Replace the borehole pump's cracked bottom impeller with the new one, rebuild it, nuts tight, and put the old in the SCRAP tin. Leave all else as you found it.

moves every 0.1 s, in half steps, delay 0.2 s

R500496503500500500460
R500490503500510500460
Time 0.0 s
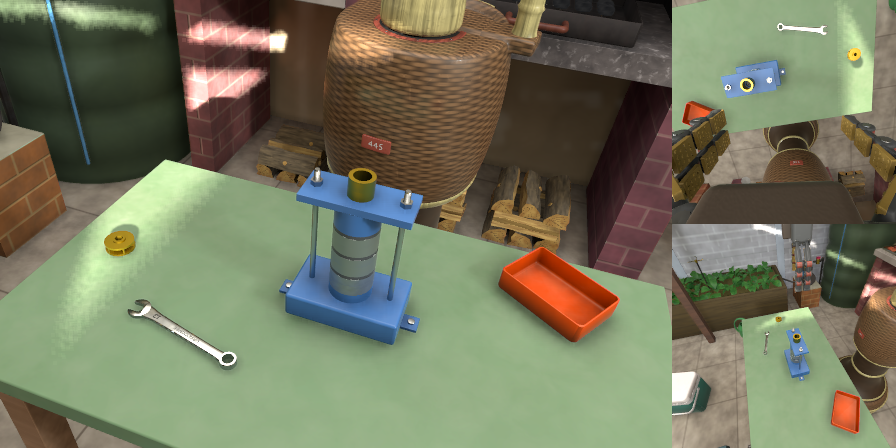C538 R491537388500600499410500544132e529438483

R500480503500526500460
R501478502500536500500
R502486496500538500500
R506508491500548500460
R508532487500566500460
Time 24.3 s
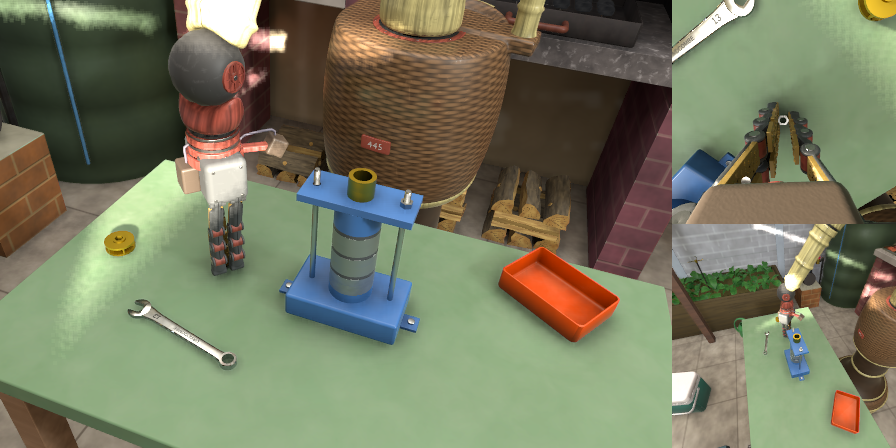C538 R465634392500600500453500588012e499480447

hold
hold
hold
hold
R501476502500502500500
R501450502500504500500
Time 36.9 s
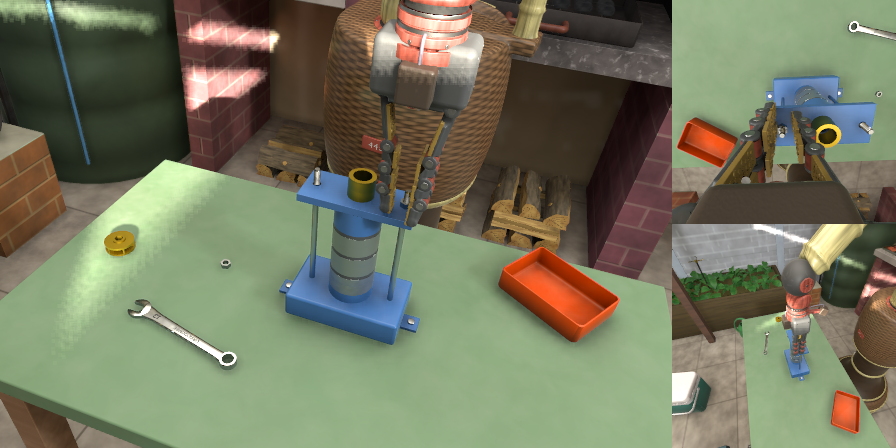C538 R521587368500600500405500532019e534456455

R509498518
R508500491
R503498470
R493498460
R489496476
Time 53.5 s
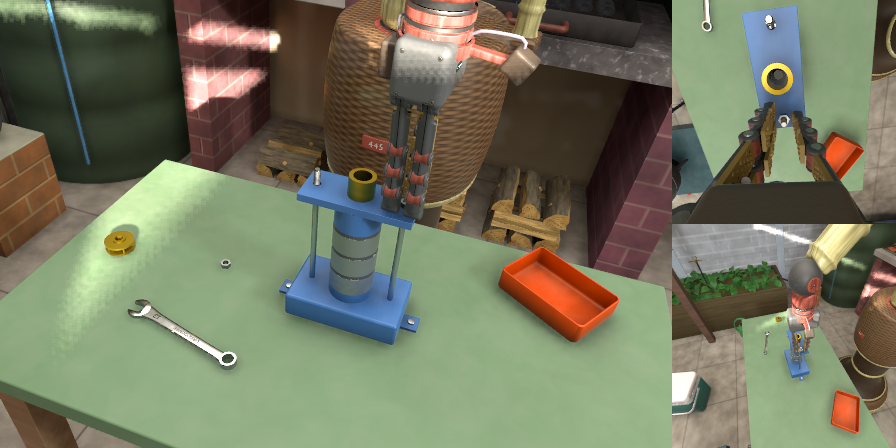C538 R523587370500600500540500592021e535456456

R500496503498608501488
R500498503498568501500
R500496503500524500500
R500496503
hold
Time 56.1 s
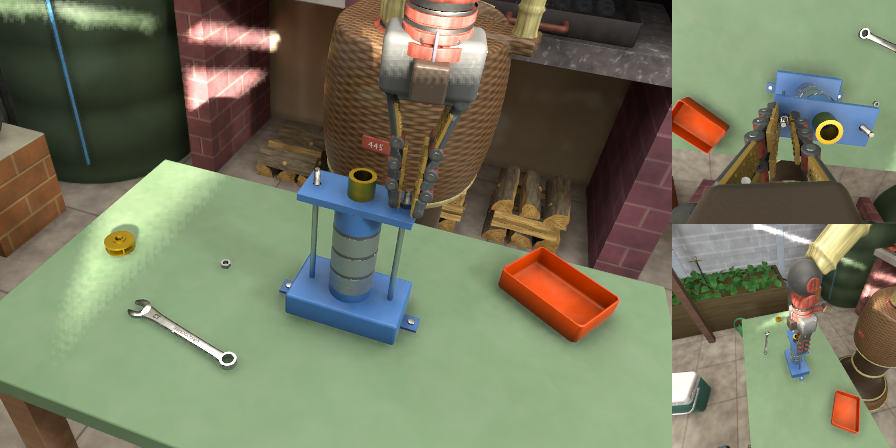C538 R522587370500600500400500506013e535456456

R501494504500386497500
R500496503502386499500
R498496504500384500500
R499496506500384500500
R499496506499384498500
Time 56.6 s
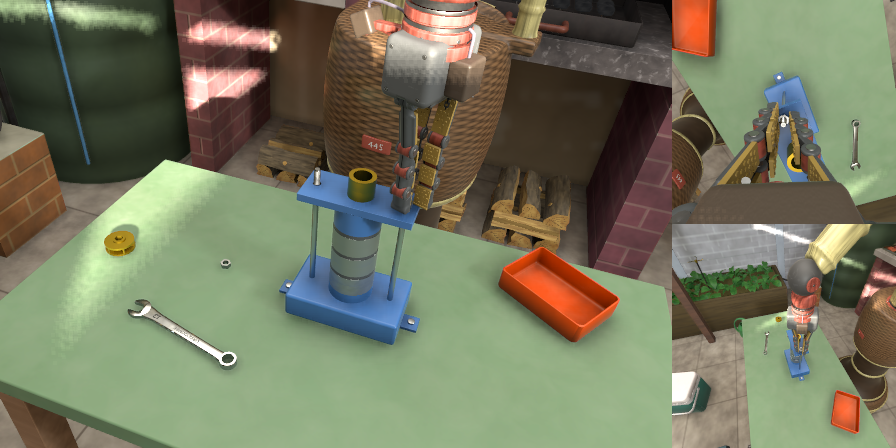C538 R523587370500600500446500416013e535456456

R499496506500384500500
R499496506500384500500
R498496504500384500500
R497494502500392500500
R494494502500432500500
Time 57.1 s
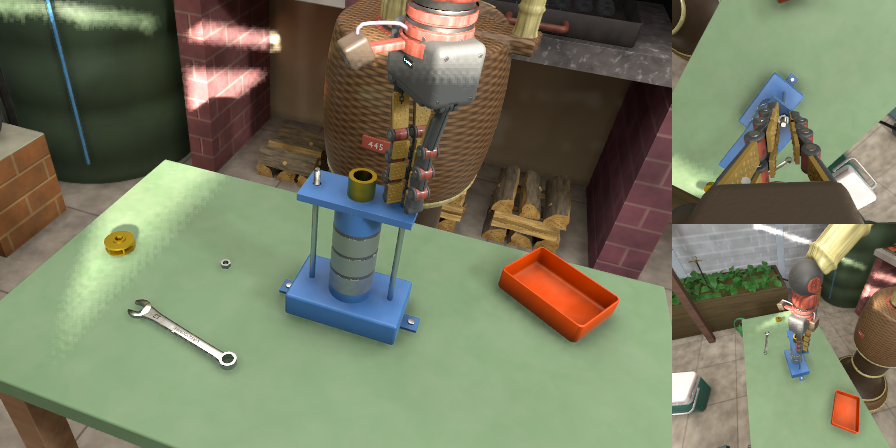C538 R523587370500600500547500412013e535456456

R494494499500474500500
hold
hold
R500496503500500500500
hold
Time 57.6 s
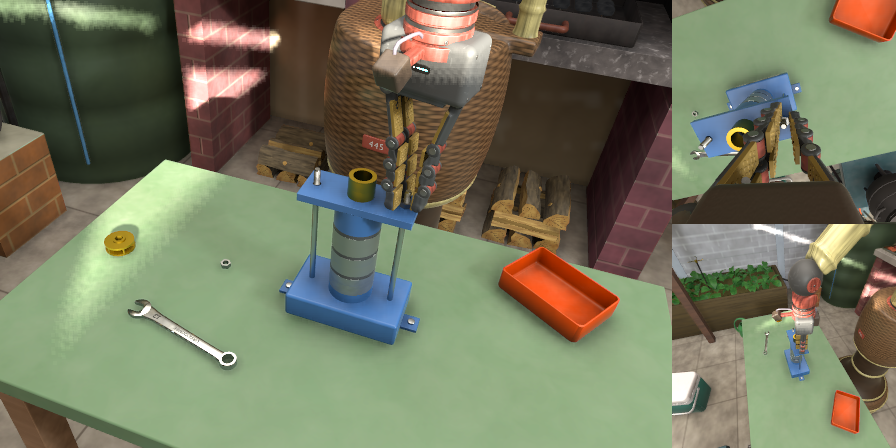C538 R523587371501600501585500447013e535456456

hold
hold
R496496501498500501510
R494494499497508502508
R494496499497548502500
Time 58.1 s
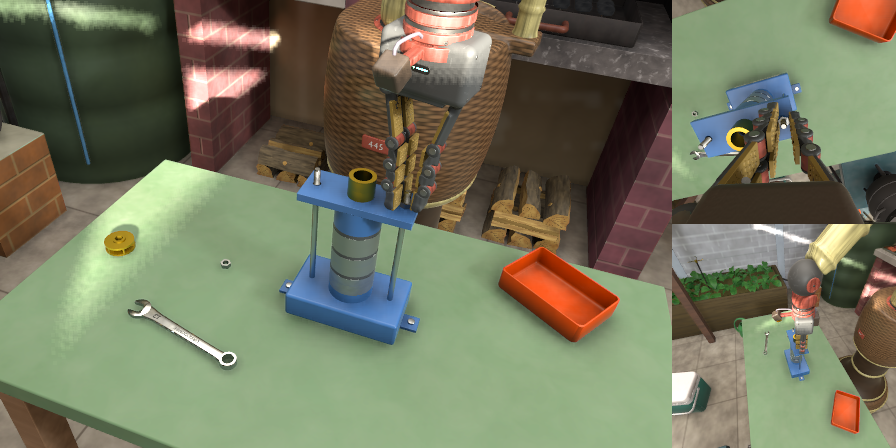C538 R523587371501600501585500447013e535456456

R494496499498590501500
R496496501500612500500
R497496502500616500500
R501496504501614502500
R501496504501614502500
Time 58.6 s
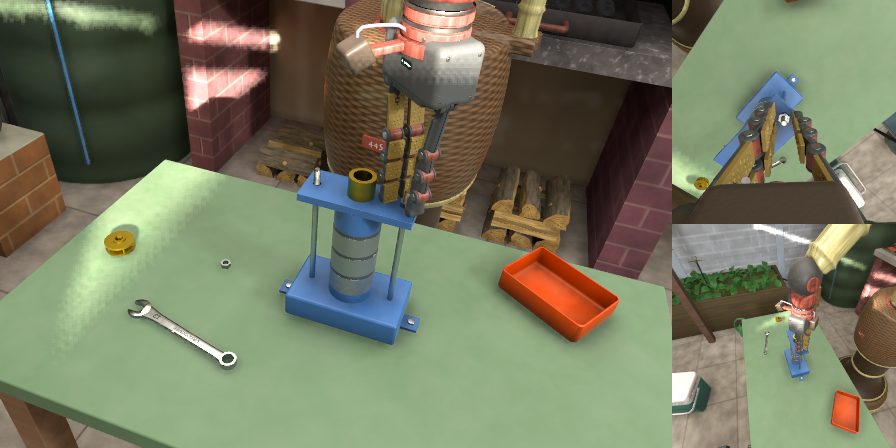C538 R522587370500600500535500406021e534456456

R501498502498616501500
R500498503498616501500
R498496504500614500500
R498496504500614500500
R500496503500614500500
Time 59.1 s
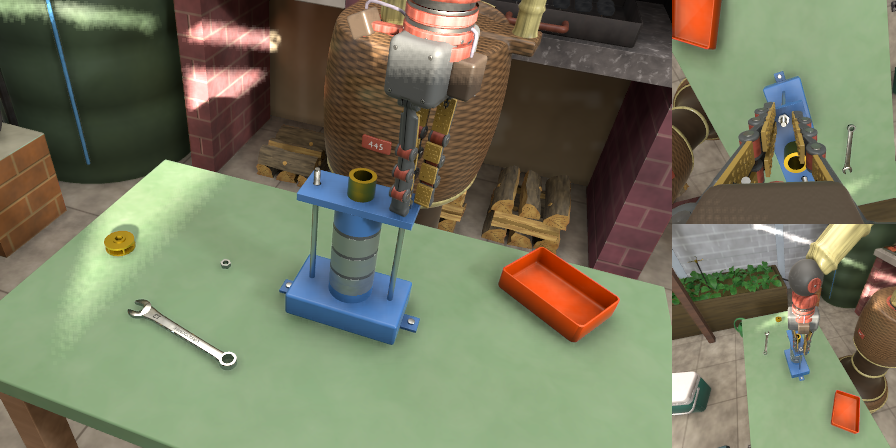C538 R523587370499600500436499423021e535456456

R500496503500614500500
R500496503500614500500
R500496503500614500500
R500498503498614501500
R500498503498614501500
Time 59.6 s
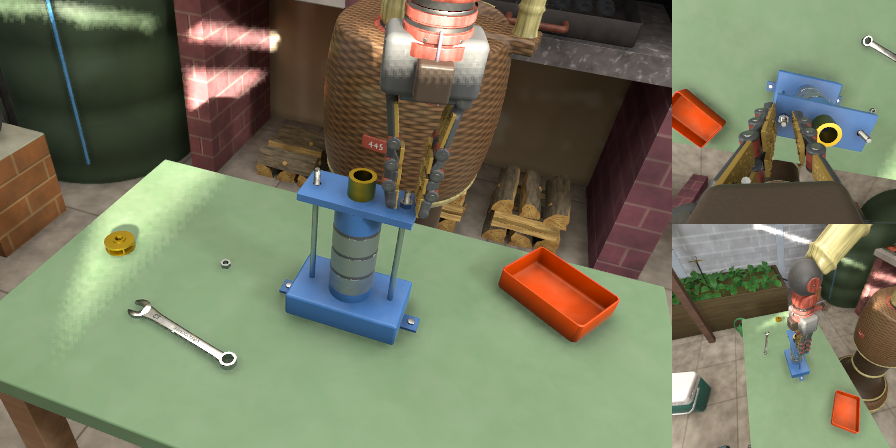C538 R523587370500600500402500518021e535456456

R498496504500614500500
R498496504500614500500
R498496501500614500500
R500496503500614500500
R500496503498614501500
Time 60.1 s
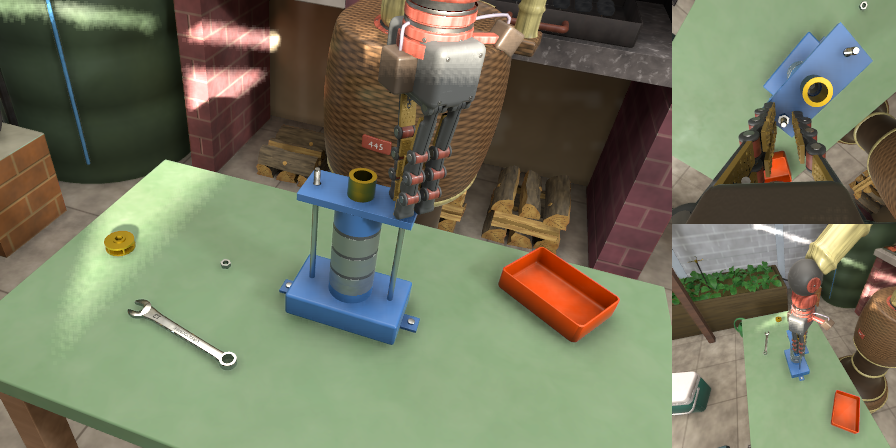C538 R522587370500600500467500594021e535456456

R500498503498614501500
R501496504500614500500
R498496504500614500500
R498496501498616501500
R500498503498608501488
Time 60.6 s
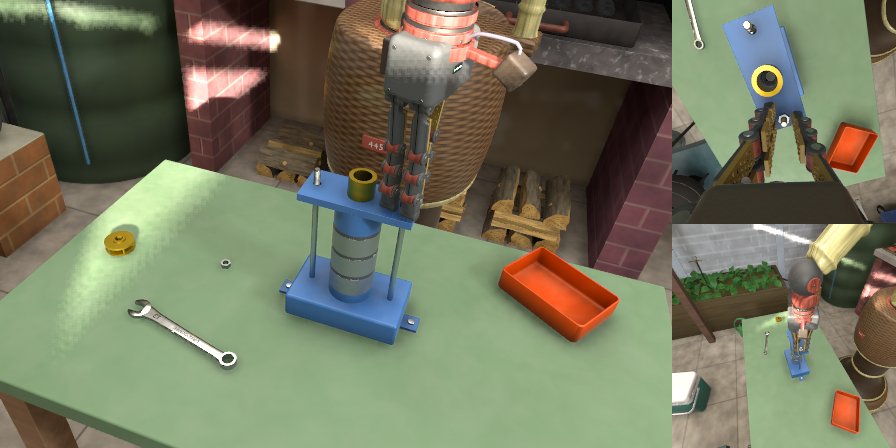C538 R523587370500600500566500575021e535456456

R501496504500568500500
hold
hold
hold
hold
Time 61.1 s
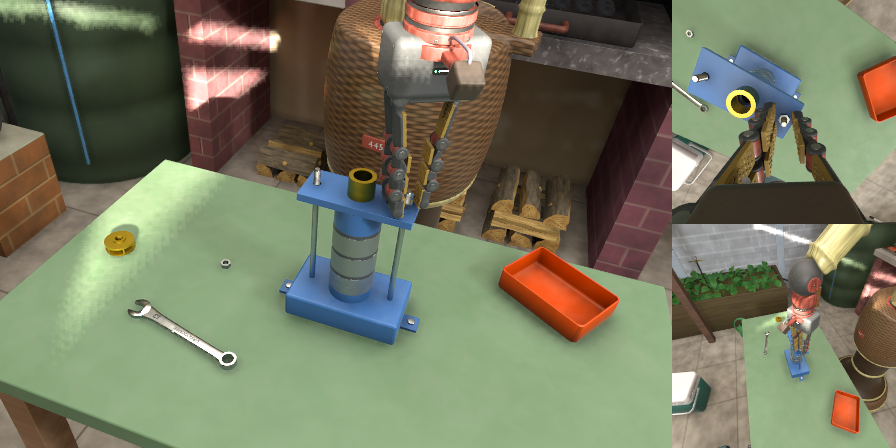C538 R523587370500600500597500523021e535456456

hold
hold
R497496502500492500500
R497496502500454500500
R497496502498410501500
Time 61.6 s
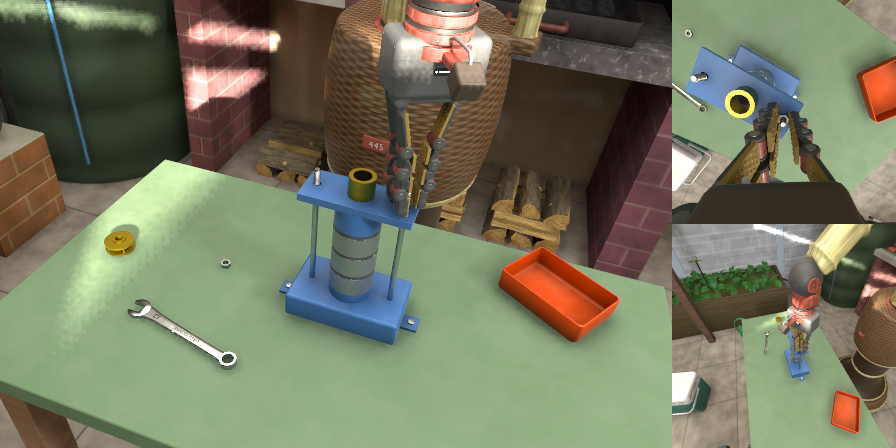C538 R523587370500600500597500523012e535456456

R497496502498388501500
R497496502500384500500
R497496502500384500500
R498496501499384498500
R500496500499384498500
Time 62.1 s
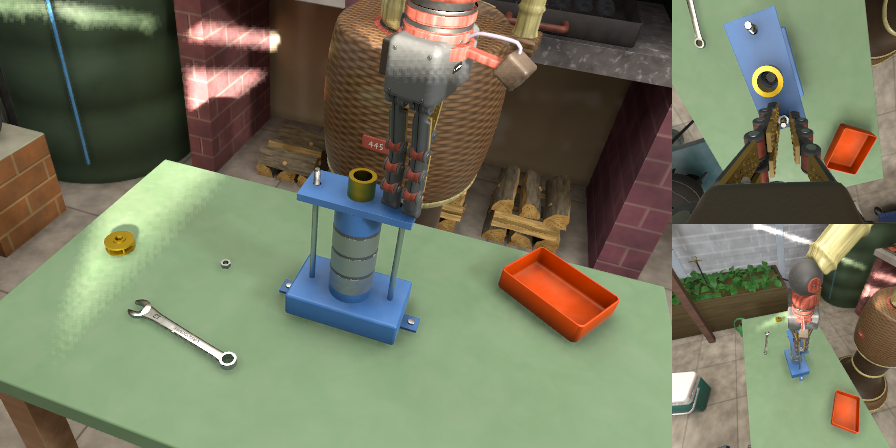C538 R522587371500600500547500588013e535456456

R503494500500384500500
R504494502500384500500
R502494503500384500500
R500494503499384498500
R498494501499384498500
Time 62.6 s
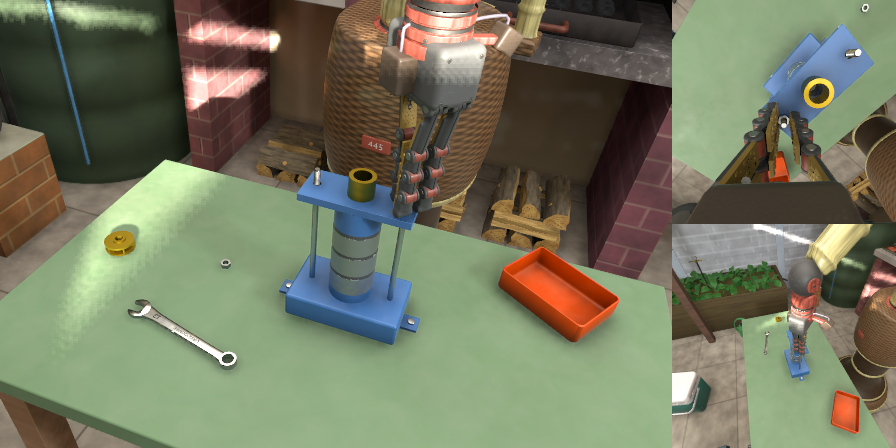C538 R523587370499600500446500584012e535456456

R498494501500384500500
R498494501500386500500
R500494503500386500500
R499494506500384500500
R499494506500384500500
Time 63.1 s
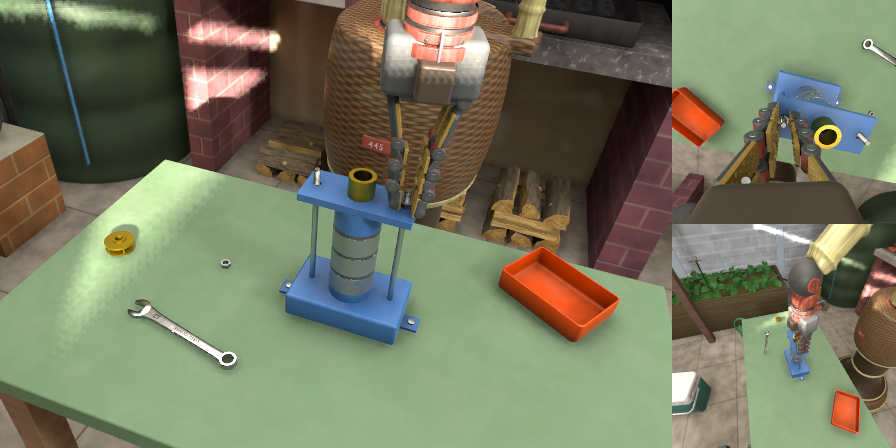C538 R523587370500600500400500495013e535456456

R500494503502386499500
R500494503502386499500
R498494504500384500500
R496494505500384500500
R496494505500384500500
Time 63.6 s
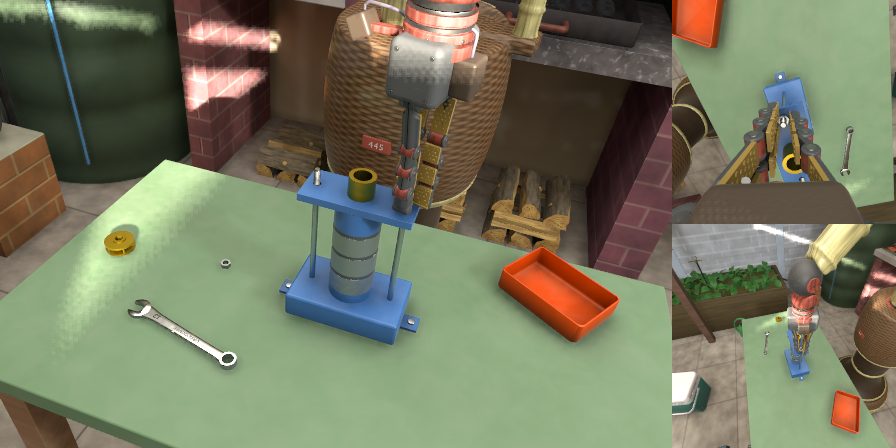C538 R523587370500600500456500410013e535456456

R498494504500386500500
R500494503500386500500
R498494504500384500500
R495494504500392500500
R494494502500432500500
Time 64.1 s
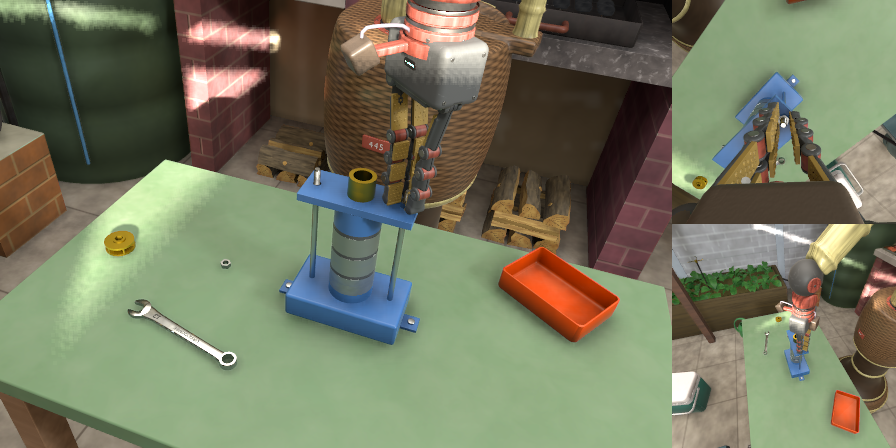C538 R523587370500600500556500417013e535456456

R494494499498474501500
R494494499498494501500
hold
hold
R500496503500500500500
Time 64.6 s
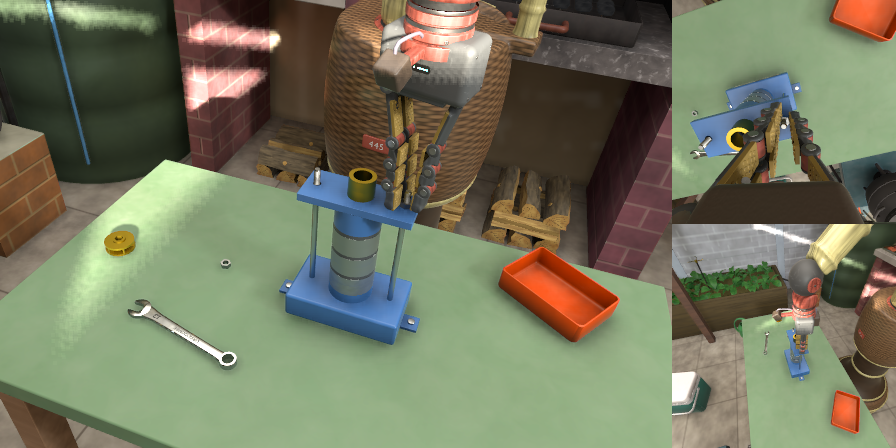C538 R523587371500600500585500447012e535456456

hold
hold
hold
R500496503
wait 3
R500496503500500500510
R498496501500500500508
R497494500498500501500
R494494499
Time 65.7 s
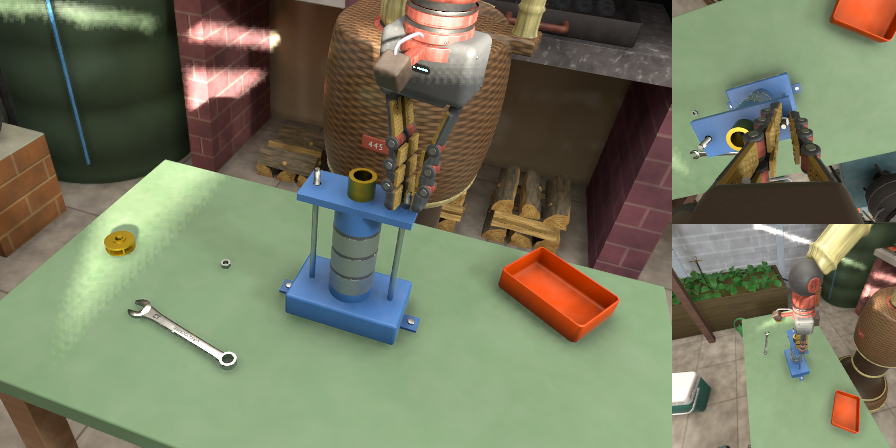C538 R523587371500600500585500447012e535456456

R494494499498502501500
hold
hold
R501498504500528500500
R501498504500574500500
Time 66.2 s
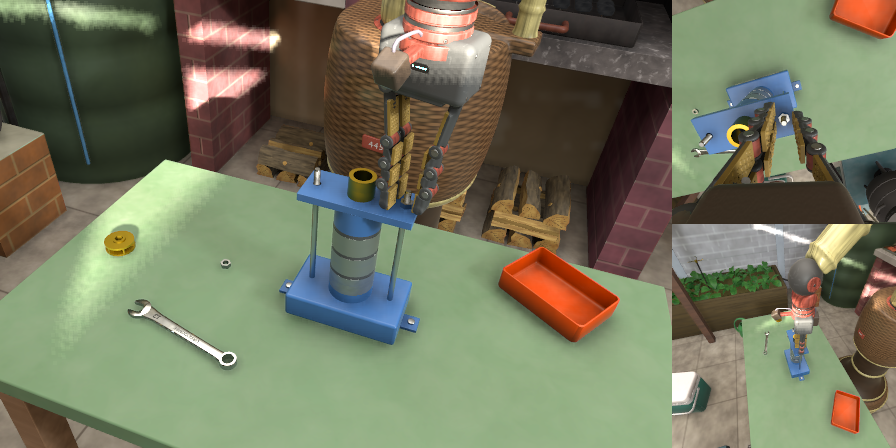C538 R522587370500600500585500447021e535456456

R500498503500604500500
R500498503500614500500
R500496503498614501500
R500496503498614501500
R500496503500614500500
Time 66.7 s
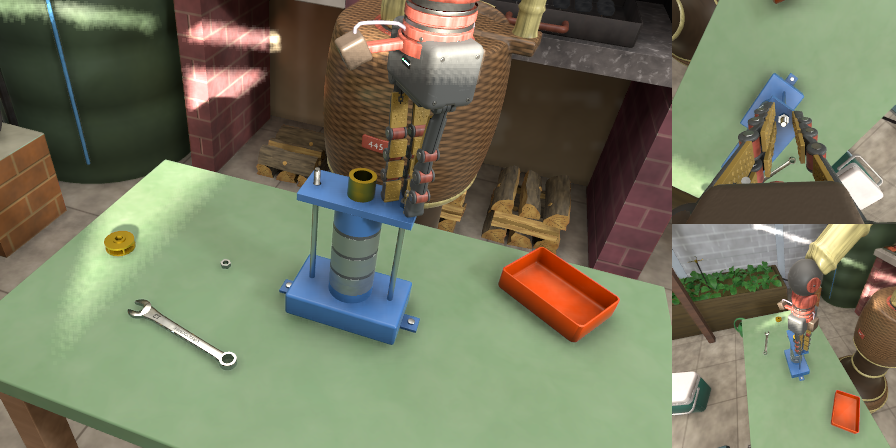C538 R523587370500600500523500403021e535456456

R498496504500616500500
R498496504500616500500
R500496503500614500500
R500496503500614500500
R500496503500614500500
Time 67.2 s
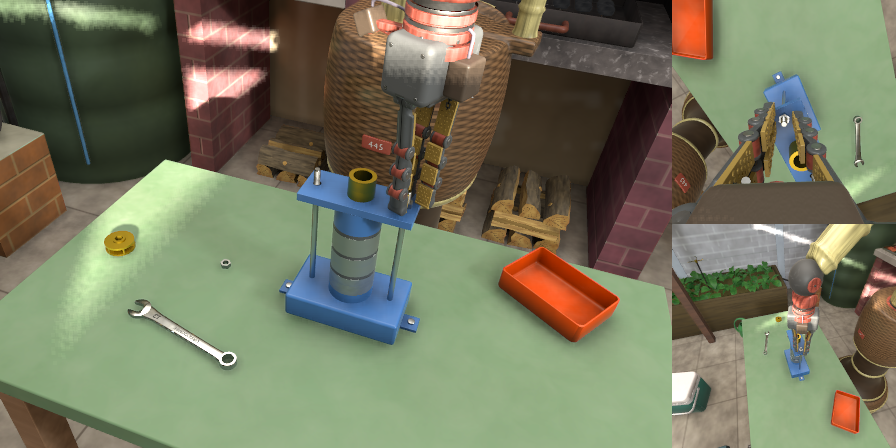C538 R523587370500600500434499425021e535456456

R500498503500614500500
R500498503500614500500
R500496503500614500500
R498496504500614500500
R498496504498614501500
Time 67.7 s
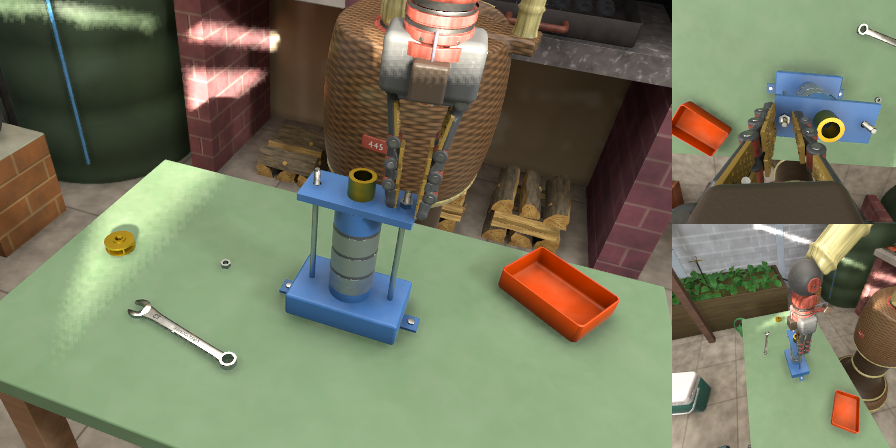C538 R523587370500600500405500530021e535456456

R500496503498614501500
R500496503500614500500
R500496503500616500500
R500498503500616500500
R500496503498614501500
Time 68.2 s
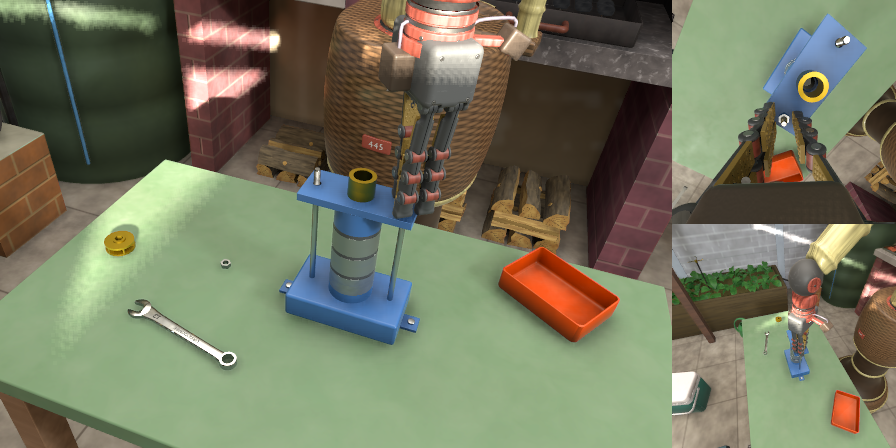C538 R523587370500600500480500598021e535456456

R498496504498614501500
R500496503500614500500
R500496503500614500500
R498496501500614500488
R500498503498586501500
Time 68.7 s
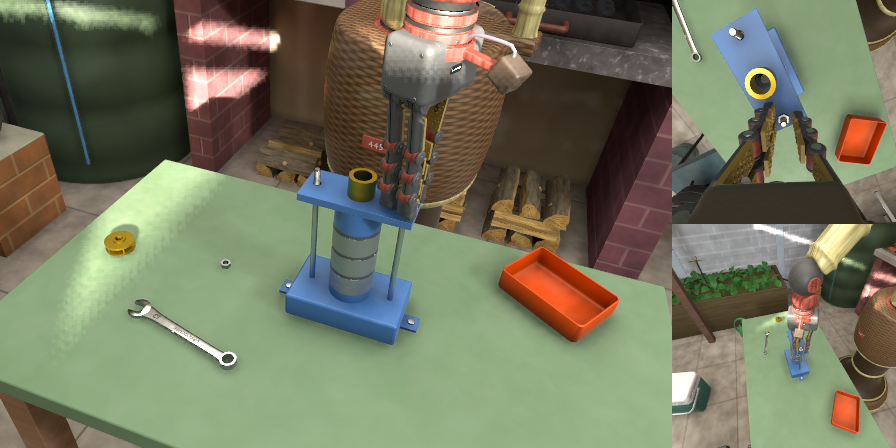C538 R523587370500600500575500566021e535456456

R500498503498540501500
hold
R498496504
hold
hold
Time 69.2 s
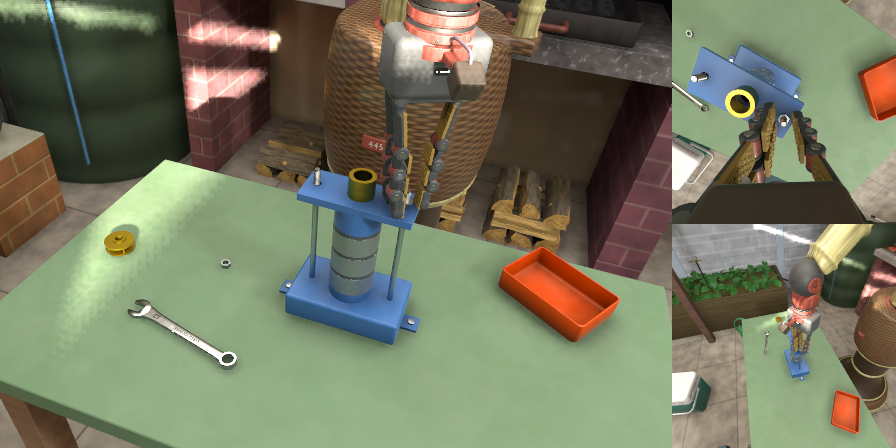C538 R523587370499600500598501522018e535456456

hold
hold
R497496502500470500497
R497496502500426500497
R497496502500396500505
R497496502500384500500
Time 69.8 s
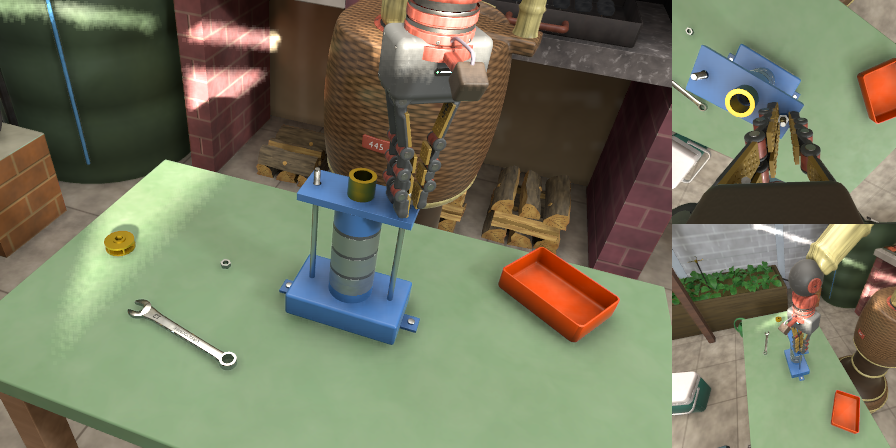C538 R523587370500600500595500530012e535456456

R498496504500382500500
R498494501500384500500
R500494500500384500500
R503494500499384498500
R504494502499384498500
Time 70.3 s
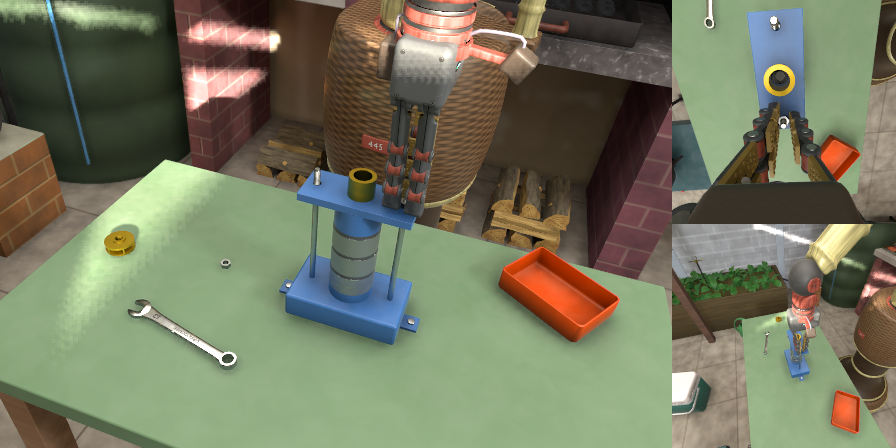C538 R522587371500600500526500597013e535456456

R501494504500384500500
R500494503502384499500
R501494502502384499500
R501494502499386498500
R500494503499386498500
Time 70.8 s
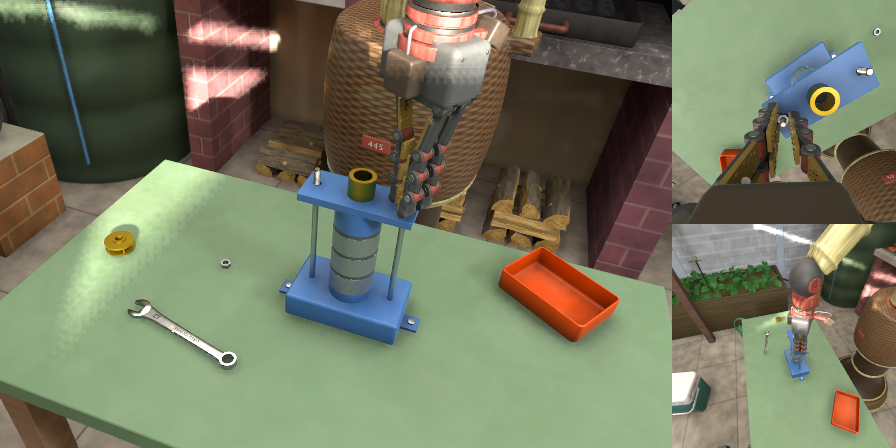C538 R523587371499600500428499569013e535456456

R500494503499384498500
R501494504502384499500
R500494507500384500500
R499494506500384500500
R500494503500386500500
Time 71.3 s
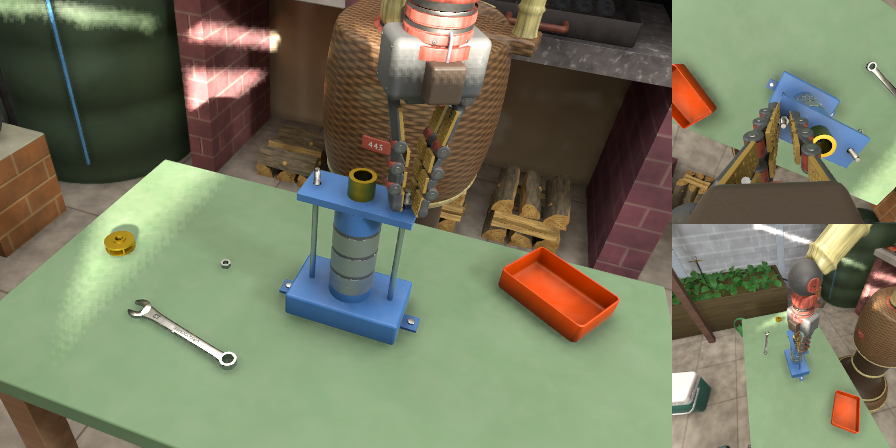C538 R523587370500600500404500472013e535456456

R500494503502386499500
R499494506502384499500
R496494505500384500500
R498494504500386500500
R501494504500386500500
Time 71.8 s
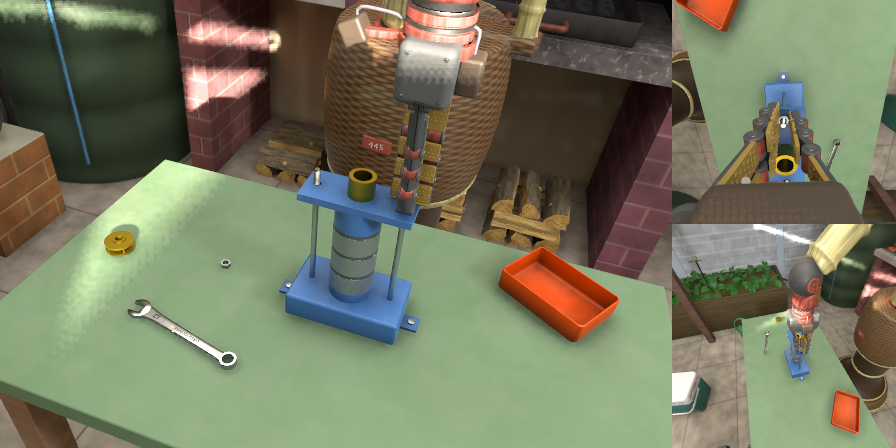C538 R523587370500600500478500403013e535456456

R500494503500384500500
R498494504500384500500
R497494502500414500500
R496494501500460500500
hold
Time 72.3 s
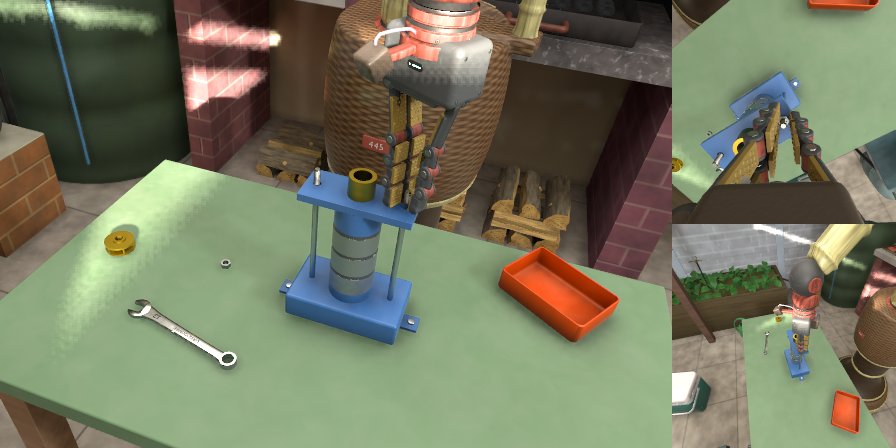C538 R523587371500600500574500432013e535456457

hold
R500496503500500500500
hold
hold
hold
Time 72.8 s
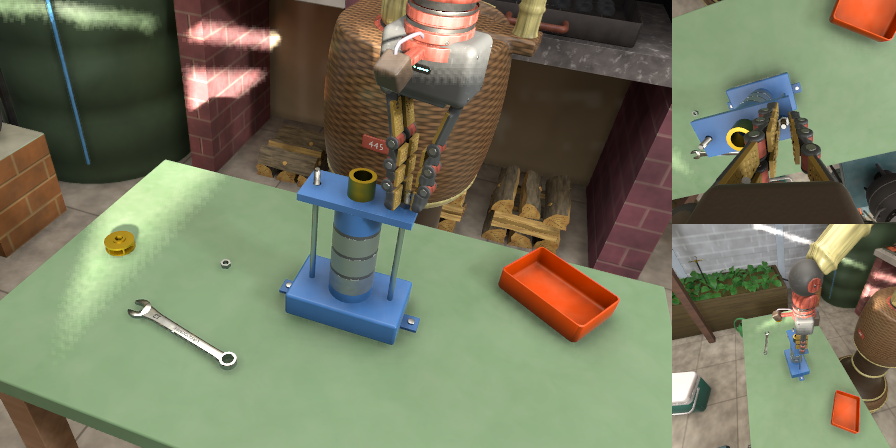C538 R523587371500600500585500447013e535456456

R500496503500502500510
R496496501498502501508
R494494499
R494494499498500501500
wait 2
R501496504500506500500
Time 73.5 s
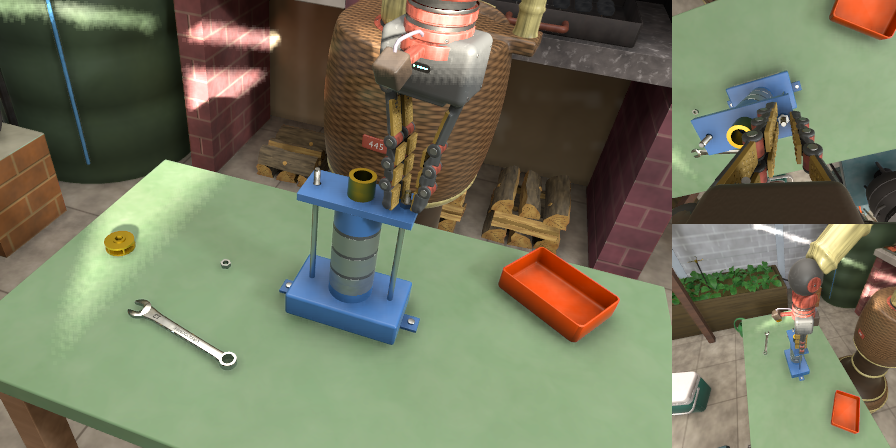C538 R523587370500600500585500447019e535456456

R501496504500542500500
R500498503500586500500
R498498501498608501500
R498498501498614501500
R500496503500614500500
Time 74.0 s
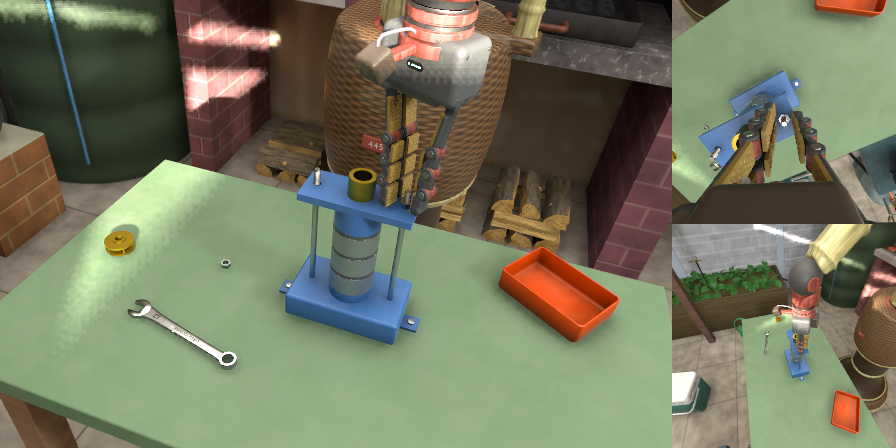C538 R523587370500600500572500430021e535456456

R499496506500614500500
R498496504500614500500
R500498503500614500500
R500496503498614501500
R500496503498614501500
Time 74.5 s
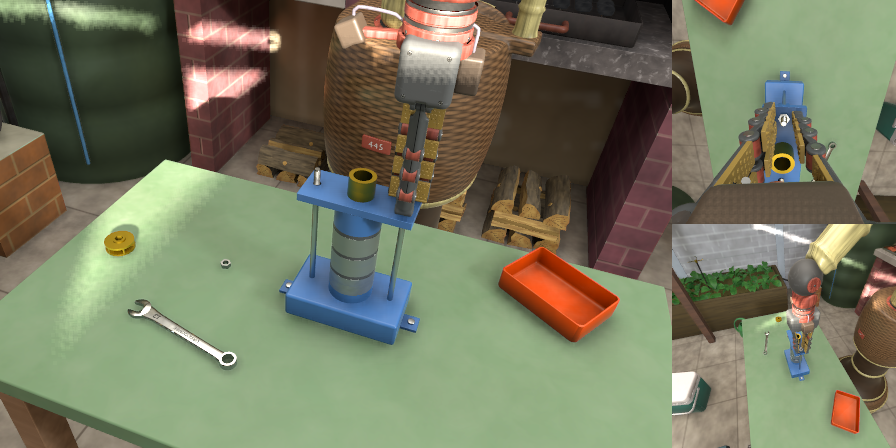C538 R523587370500600500465500406021e535456456

R500496503500614500500
R500496503500614500500
R500496503500614500500
R500498503500614500500
R498496504500614500500
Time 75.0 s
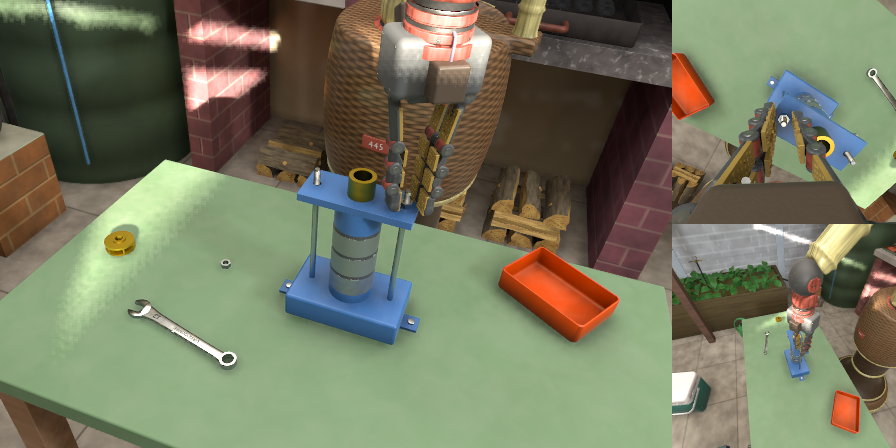C538 R523587370499600500401499484021e535456456

R498496504498614501500
R500496503498614501500
R500496503500614500500
R500496503500614500500
R500498503500614500500
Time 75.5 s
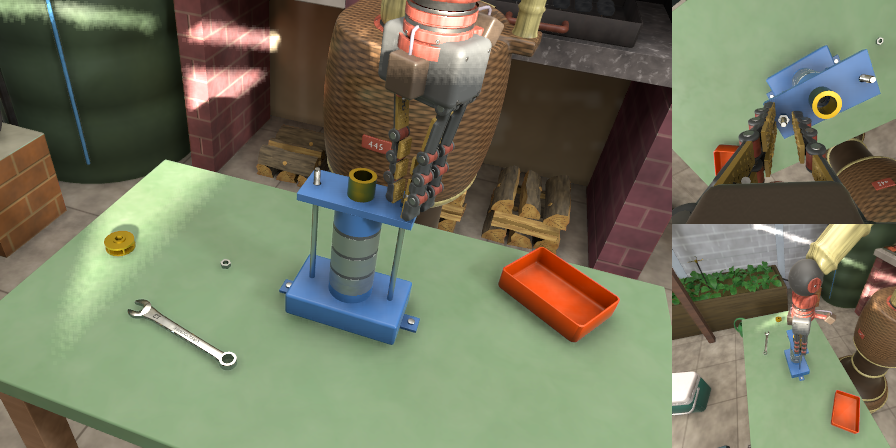C538 R523587370499600500437500578021e535456456

R500498503498614501500
R498496504498614501500
R498496504498614501500
R500496503500614500500
R500496503500614500500
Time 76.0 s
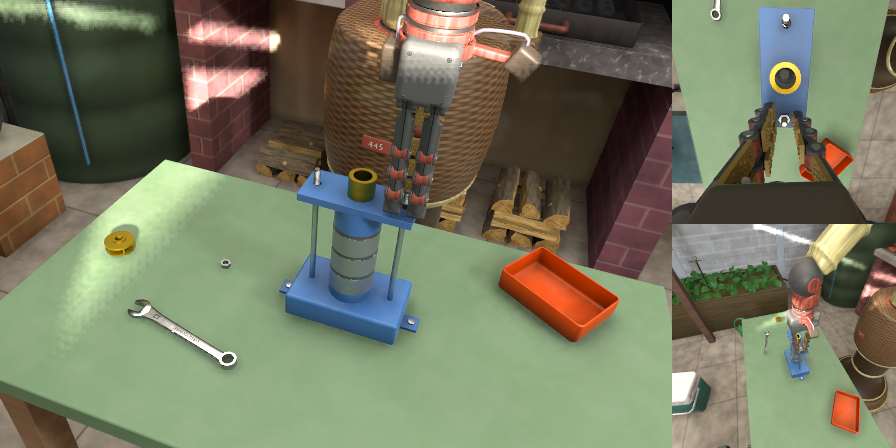C538 R523587370499600500537500593021e535456456

R500496503498608501488
R500496503498570501500
R500496503500528500500
hold
hold
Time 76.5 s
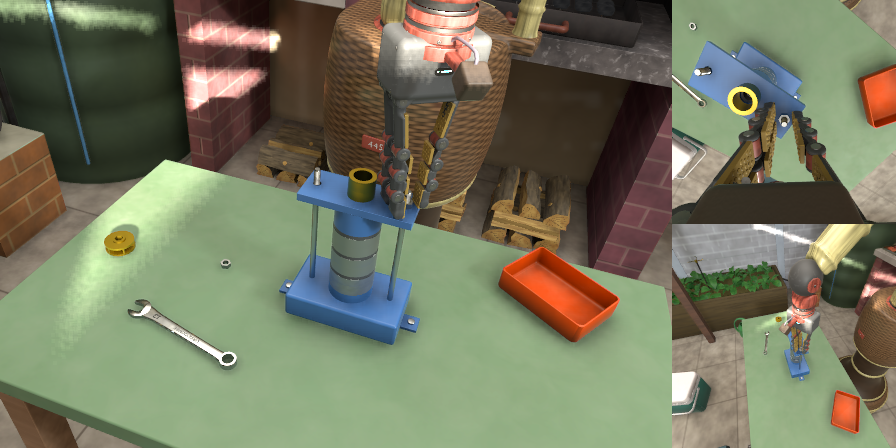C538 R523587370499600500596501526021e535456456

hold
hold
hold
R497496502497494500500
R497496502497458500500
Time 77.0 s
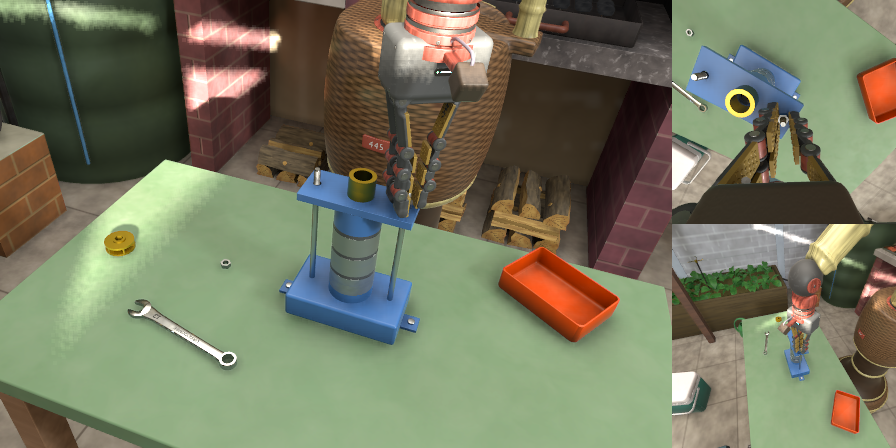C538 R523587370500600500597500524012e535456456

R497496502500414500500
R497496502501390502500
R497496502500384500500
R497496502500384500500
R498496501500384500500
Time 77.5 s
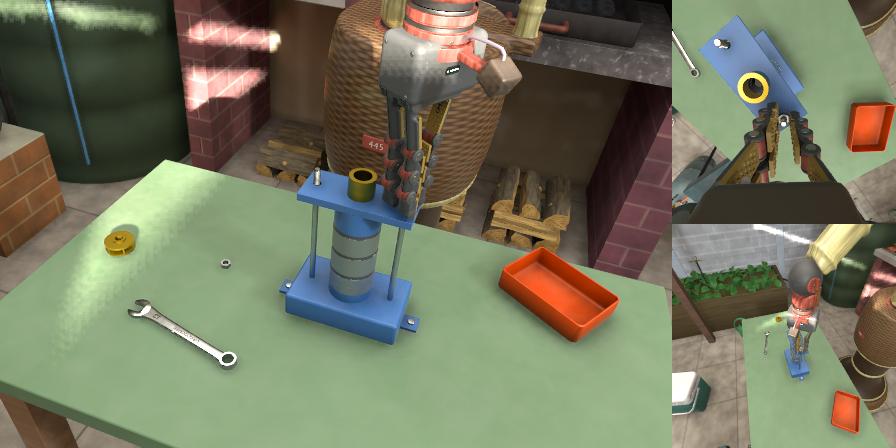C538 R523587370500600500573500568012e535456456

R500496500500382500500
R503494500499382498500
R504494502499384498500
R504494505499384498500
R501494504500384500500
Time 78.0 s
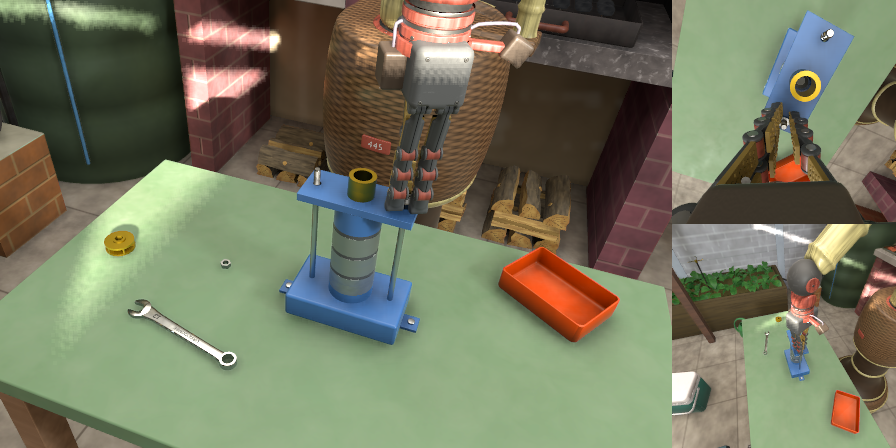C538 R522587370499600500476500597013e535456456

R500494503500386500500
R498494501502386499500
R498494501502386499500
R500494503500386500500
R501494504499384498500
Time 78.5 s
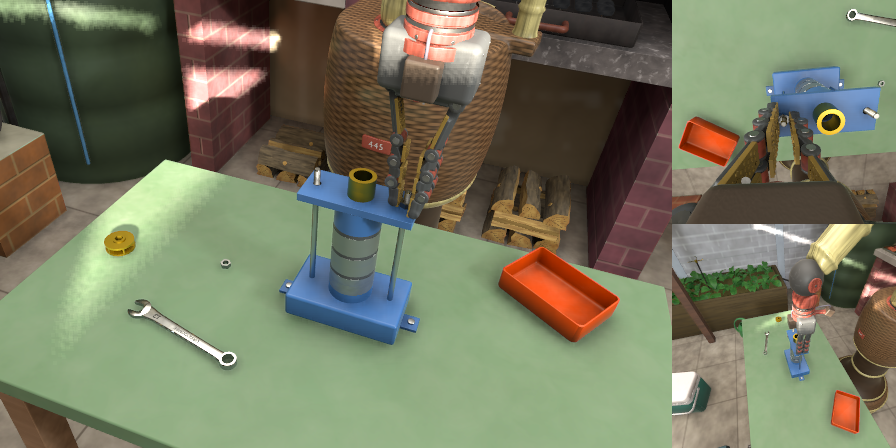C538 R523587370499600500404499527012e535456456

R499494506500384500500
R498494504500386500500
R500494503500386500500
R500494503502384499500
R498494504500384500500
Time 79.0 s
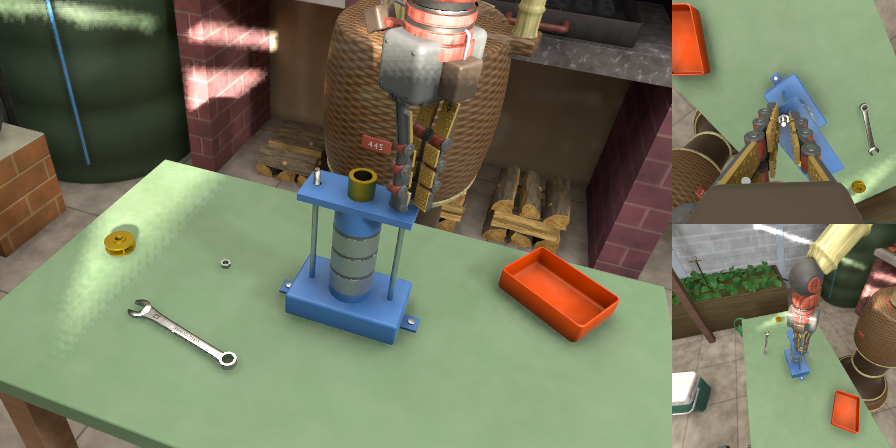C538 R523587370499600499429499430012e535456456

R496494505500384500500
R498494504500386500500
R498494504500386500500
R498494504500384500500
R497494502500390500500
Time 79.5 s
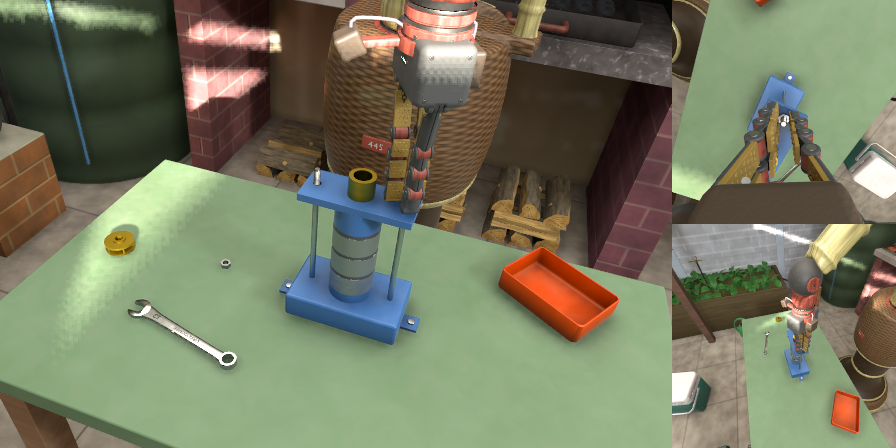C538 R523587370500600500526500403012e535456456

R494494502500426500500
R494494499
R494494499498494501500
hold
R500496503500500500500
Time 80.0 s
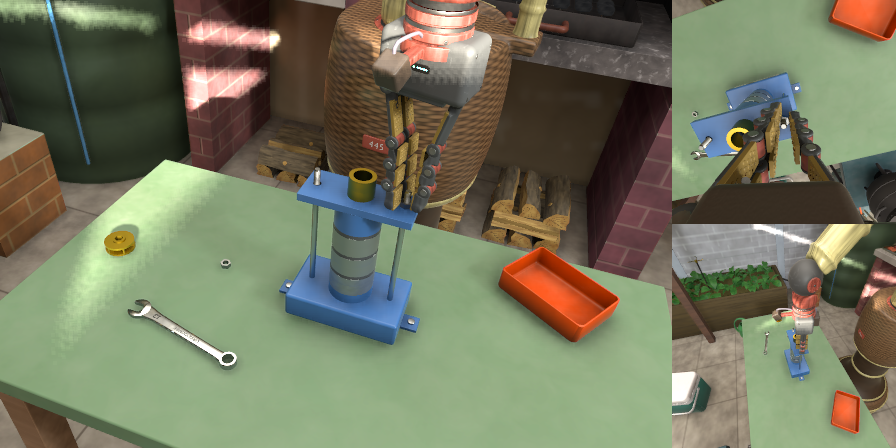C538 R523587371501600500585500447013e535456456

hold
hold
hold
R500496503500500500500
hold
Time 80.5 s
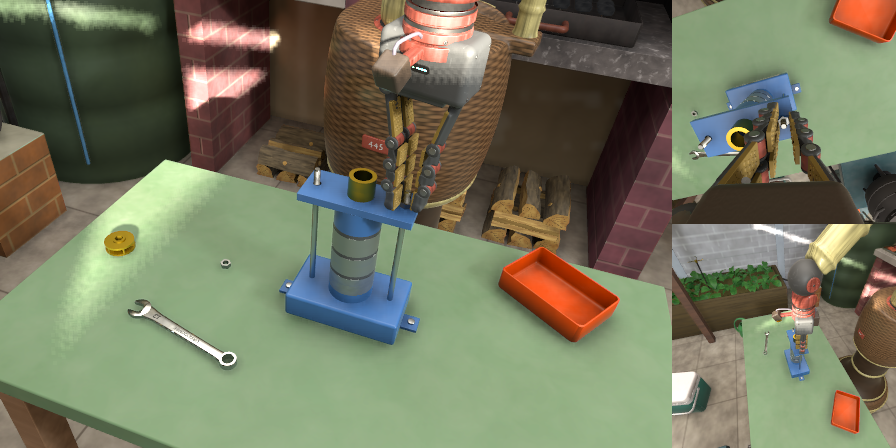C538 R523587371501600501585500447013e535456456

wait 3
R498496501498500501510
R494494499497508502508
R494496499497548502500
R494496499498592501500
R497498502500612500500
R500496503500614500500
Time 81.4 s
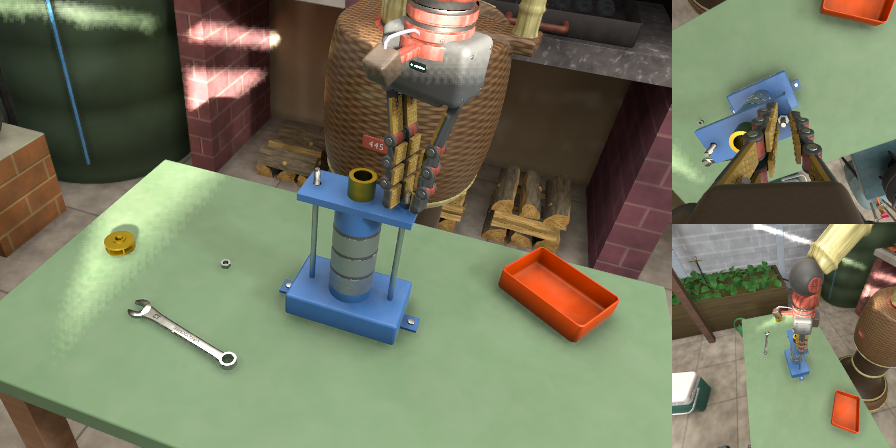C538 R523587370500600499571500429017e535456456

R501496504500614500500
R501496504500614500500
R500496503500614500500
R500496503500614500500
R500498503500614500500
